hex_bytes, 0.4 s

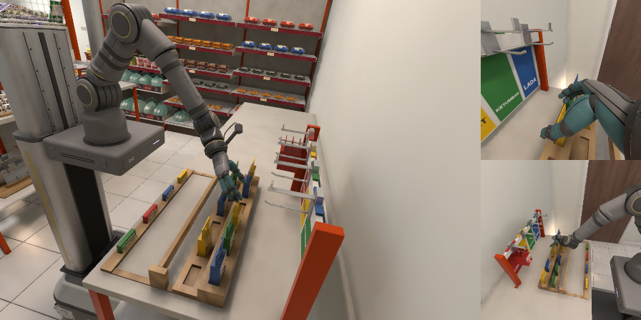R 43 368 506, 69 70 -16, -23 0 -97, 62, tips 13 2 105, 18 77 106, 3 76 105. Base. Camera 1313, 5 48 87, 99 -11 0

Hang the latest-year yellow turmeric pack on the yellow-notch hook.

7DF8407FE8008008003C6800800800800800800800800800800800800
